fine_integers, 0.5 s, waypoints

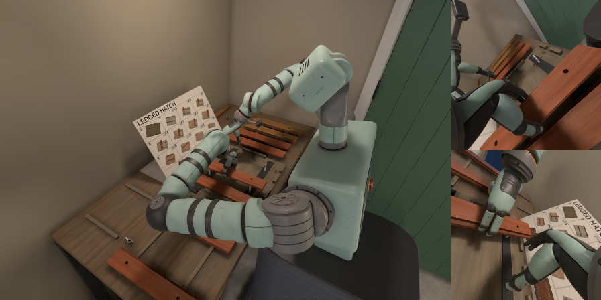R 470 -152 121, 1 1 -100, 64 77 1, 70, tips 13 -2 105, 18 81 105, 3 81 105. L 406 -47 83, 0 11 -99, -2 99 11, 52, tips 13 -7 105, 17 -72 105, 3 -73 105. Base. Camera 57 564 713, 41 -68 -60, -85 -52 1
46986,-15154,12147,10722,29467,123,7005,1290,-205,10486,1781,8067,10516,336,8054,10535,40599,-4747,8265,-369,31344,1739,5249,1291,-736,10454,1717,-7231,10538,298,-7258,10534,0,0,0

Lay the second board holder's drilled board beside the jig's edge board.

46976,-15172,12130,10720,29471,126,7015,1299,-206,10488,1777,8084,10513,338,8070,10536,40737,-4711,7775,46,31428,1454,3764,1388,-2886,10149,1687,-5849,10446,330,-6387,10424,1,4,2
